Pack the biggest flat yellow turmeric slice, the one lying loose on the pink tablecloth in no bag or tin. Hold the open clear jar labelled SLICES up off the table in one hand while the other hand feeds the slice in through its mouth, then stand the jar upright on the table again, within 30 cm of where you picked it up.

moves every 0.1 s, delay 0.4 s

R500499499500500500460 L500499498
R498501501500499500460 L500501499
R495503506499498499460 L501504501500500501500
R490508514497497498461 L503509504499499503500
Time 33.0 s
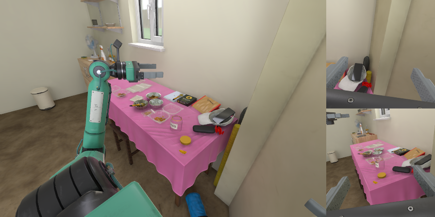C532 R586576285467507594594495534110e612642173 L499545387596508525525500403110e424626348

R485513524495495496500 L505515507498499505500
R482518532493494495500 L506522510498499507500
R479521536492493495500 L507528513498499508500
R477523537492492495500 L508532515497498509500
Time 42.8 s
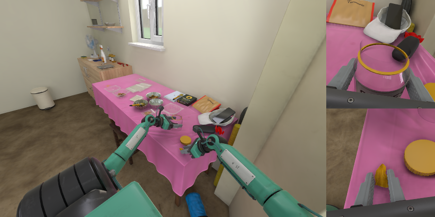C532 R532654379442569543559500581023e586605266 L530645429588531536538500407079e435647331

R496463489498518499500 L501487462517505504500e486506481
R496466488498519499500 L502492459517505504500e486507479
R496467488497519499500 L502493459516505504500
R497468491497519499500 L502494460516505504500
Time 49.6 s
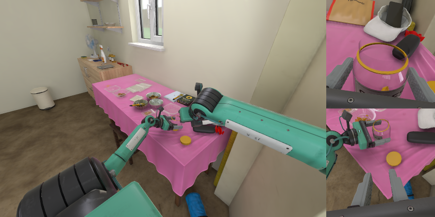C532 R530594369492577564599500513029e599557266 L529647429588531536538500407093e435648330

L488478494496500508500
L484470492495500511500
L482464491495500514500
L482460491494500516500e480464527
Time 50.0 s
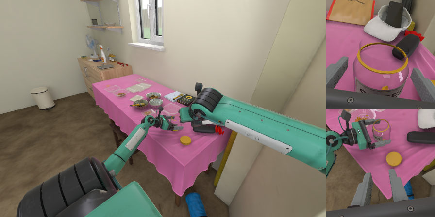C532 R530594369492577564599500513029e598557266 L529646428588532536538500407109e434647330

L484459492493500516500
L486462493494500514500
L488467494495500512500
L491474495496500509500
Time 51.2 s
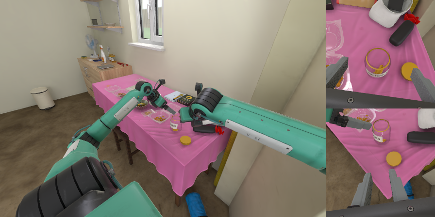C532 R531594369492577564599500513029e599557266 L514614423565572526538500407109e417615351

L500498498
hold
hold
hold
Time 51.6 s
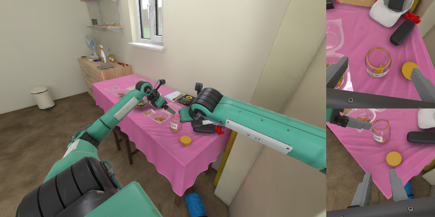C532 R531594369492577564599500513029e599557266 L514614423564572526538500407109e417614351

hold
hold
hold
hold
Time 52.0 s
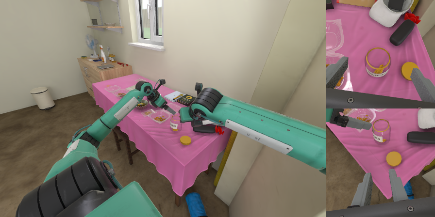C532 R531594369492577564599500513029e599557266 L514614423564572526538500407109e417614351

hold
hold
hold
hold
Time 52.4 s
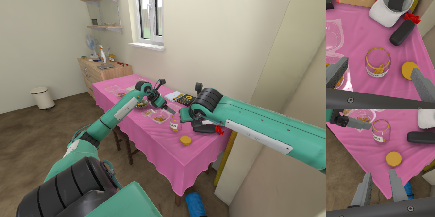C532 R531594369492577564599500513029e599557266 L514614423564572526538500407109e417614351

done
